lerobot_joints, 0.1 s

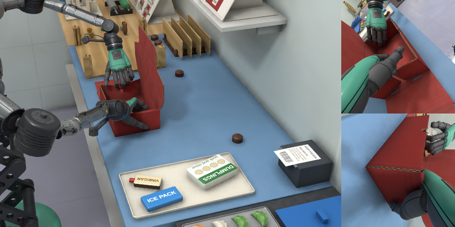R joints 71 56 -89 105 54 -19 -41, 558 -120 26, 70 -1 -71, 2 100 0, 9, tips 15 33 124, 21 56 124, 4 58 124, -12 55 121, -27 57 109. L joints 89 47 -97 85 121 -54 -68, 521 128 51, 3 -3 -100, 0 100 -3, 0, tips 64 -96 80, 23 -69 99, 5 -72 105, -13 -67 100, -31 -60 86. Torso joints 226. Base. Camera 236 -1527 975, 24 81 -53, 96 -29 -1
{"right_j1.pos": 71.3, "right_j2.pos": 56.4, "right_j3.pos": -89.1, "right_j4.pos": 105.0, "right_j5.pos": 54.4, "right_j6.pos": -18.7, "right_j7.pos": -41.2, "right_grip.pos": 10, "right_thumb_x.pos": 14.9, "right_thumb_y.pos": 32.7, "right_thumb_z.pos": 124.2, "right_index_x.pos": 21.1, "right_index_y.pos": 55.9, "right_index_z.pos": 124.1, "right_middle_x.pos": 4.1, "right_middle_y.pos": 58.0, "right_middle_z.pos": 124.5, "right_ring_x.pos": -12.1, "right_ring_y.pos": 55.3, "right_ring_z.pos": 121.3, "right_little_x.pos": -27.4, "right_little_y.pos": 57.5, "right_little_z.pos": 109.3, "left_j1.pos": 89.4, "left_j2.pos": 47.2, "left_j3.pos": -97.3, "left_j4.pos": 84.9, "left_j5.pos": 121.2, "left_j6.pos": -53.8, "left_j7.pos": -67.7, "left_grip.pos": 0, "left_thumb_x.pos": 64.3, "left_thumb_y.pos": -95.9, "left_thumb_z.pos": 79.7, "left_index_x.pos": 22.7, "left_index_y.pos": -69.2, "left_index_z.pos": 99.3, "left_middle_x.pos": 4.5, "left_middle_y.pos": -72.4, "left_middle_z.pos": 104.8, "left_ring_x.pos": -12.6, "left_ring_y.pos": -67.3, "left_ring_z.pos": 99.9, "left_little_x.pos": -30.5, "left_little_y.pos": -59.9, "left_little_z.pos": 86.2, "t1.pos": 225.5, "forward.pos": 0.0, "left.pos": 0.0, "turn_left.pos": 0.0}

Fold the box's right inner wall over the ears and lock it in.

{"right_j1.pos": 69.4, "right_j2.pos": 54.8, "right_j3.pos": -90.4, "right_j4.pos": 101.8, "right_j5.pos": 52.2, "right_j6.pos": -15.1, "right_j7.pos": -41.7, "right_grip.pos": 0, "right_thumb_x.pos": 16.4, "right_thumb_y.pos": 43.3, "right_thumb_z.pos": 121.1, "right_index_x.pos": 21.0, "right_index_y.pos": 55.4, "right_index_z.pos": 123.9, "right_middle_x.pos": 4.1, "right_middle_y.pos": 57.6, "right_middle_z.pos": 124.6, "right_ring_x.pos": -12.0, "right_ring_y.pos": 54.1, "right_ring_z.pos": 120.8, "right_little_x.pos": -27.3, "right_little_y.pos": 57.5, "right_little_z.pos": 109.3, "left_j1.pos": 88.6, "left_j2.pos": 45.3, "left_j3.pos": -98.4, "left_j4.pos": 82.1, "left_j5.pos": 120.7, "left_j6.pos": -54.5, "left_j7.pos": -67.8, "left_grip.pos": 0, "left_thumb_x.pos": 64.5, "left_thumb_y.pos": -96.0, "left_thumb_z.pos": 79.7, "left_index_x.pos": 23.1, "left_index_y.pos": -71.0, "left_index_z.pos": 102.9, "left_middle_x.pos": 4.5, "left_middle_y.pos": -72.3, "left_middle_z.pos": 104.8, "left_ring_x.pos": -13.7, "left_ring_y.pos": -69.0, "left_ring_z.pos": 103.7, "left_little_x.pos": -30.6, "left_little_y.pos": -60.4, "left_little_z.pos": 86.4, "t1.pos": 224.0, "forward.pos": -0.1, "left.pos": 0.1, "turn_left.pos": 0.0}
